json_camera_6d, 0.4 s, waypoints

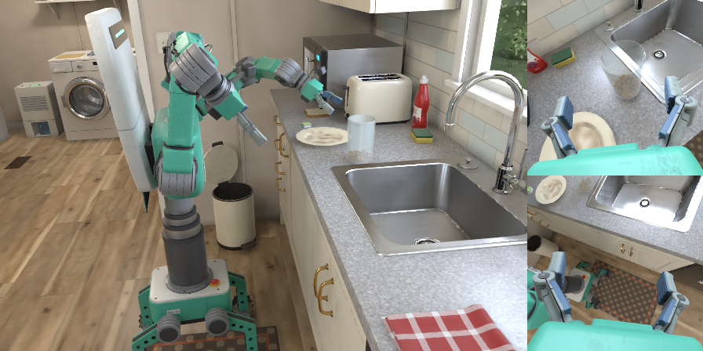R -24 -118 1042, 54 46 70, 34 65 -68, 116. L 257 -240 1547, 80 60 -5, -35 40 -85, 116. Base. Camera 1525, -4 -91 -42
{"right": {"position": [-0.024, -0.118, 1.042], "rotation": [0.769, -0.608, -0.197, 0.337, 0.648, -0.683], "gripper": 0.116}, "left": {"position": [0.257, -0.240, 1.547], "rotation": [0.483, -0.697, -0.530, -0.353, 0.399, -0.846], "gripper": 0.116}, "base": [0.000, 0.000, 0.000]}

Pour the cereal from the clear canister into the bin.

{"right": {"position": [-0.024, -0.118, 1.043], "rotation": [0.769, -0.608, -0.197, 0.337, 0.648, -0.683], "gripper": 0.116}, "left": {"position": [0.269, -0.222, 1.523], "rotation": [0.468, -0.687, -0.555, -0.399, 0.396, -0.827], "gripper": 0.116}, "base": [0.000, 0.000, 0.000]}
